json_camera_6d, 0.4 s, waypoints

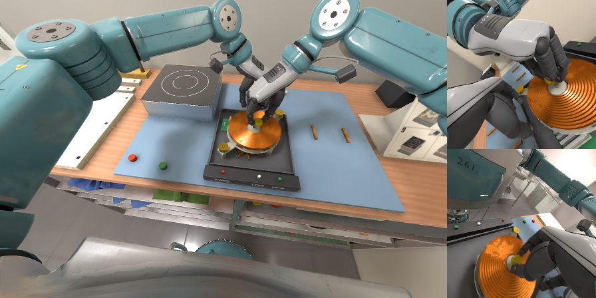R 95 -79 400, 1 58 82, -97 21 -15, 8, tips 14 31 124, 16 64 125, 7 45 63. L 98 -139 466, 0 57 82, -99 -11 8, 31, tips 15 -15 124, 15 -78 125, 6 -43 75. Base. Camera 392, 0 -57 -82
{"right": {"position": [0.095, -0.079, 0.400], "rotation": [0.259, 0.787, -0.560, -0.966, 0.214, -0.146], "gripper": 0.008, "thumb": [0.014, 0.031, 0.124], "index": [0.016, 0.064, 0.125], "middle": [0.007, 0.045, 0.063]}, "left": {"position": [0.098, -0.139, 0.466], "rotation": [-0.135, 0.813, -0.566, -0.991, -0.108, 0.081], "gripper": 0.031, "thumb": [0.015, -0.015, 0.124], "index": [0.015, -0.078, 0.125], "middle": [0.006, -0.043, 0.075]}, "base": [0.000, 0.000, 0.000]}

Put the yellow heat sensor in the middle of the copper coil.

{"right": {"position": [0.089, -0.078, 0.407], "rotation": [0.284, 0.786, -0.549, -0.959, 0.235, -0.159], "gripper": 0.000, "thumb": [0.016, 0.045, 0.120], "index": [0.018, 0.049, 0.120], "middle": [0.006, 0.045, 0.063]}, "left": {"position": [0.070, -0.145, 0.443], "rotation": [-0.020, 0.820, -0.572, -1.000, -0.019, 0.008], "gripper": 0.040, "thumb": [0.015, -0.009, 0.124], "index": [0.015, -0.084, 0.125], "middle": [0.006, -0.043, 0.075]}, "base": [0.000, 0.000, 0.000]}
